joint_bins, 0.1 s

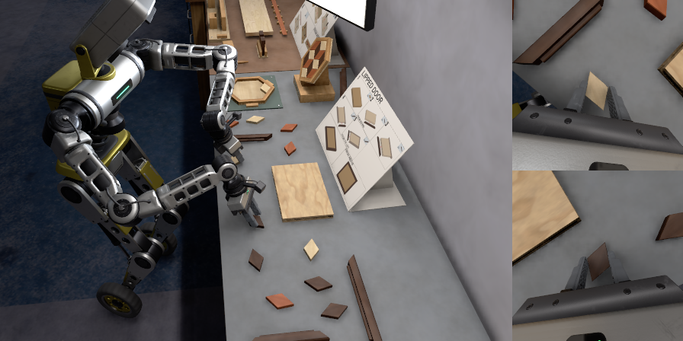R joints 59 25 -55 81 -136 84 36, 597 -145 864, 42 5 -91, 11 -99 0, 37. L joints 88 21 -101 101 -110 97 138, 446 105 864, 22 34 -91, 83 -55 0, 37. Torso joints 371. Base. Camera 875 -989 1897, -23 69 -69, 95 31 0

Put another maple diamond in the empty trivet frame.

129 128 128 130 129 130 129 73 130 129 129 130 129 129 126 75 128 128 128 128
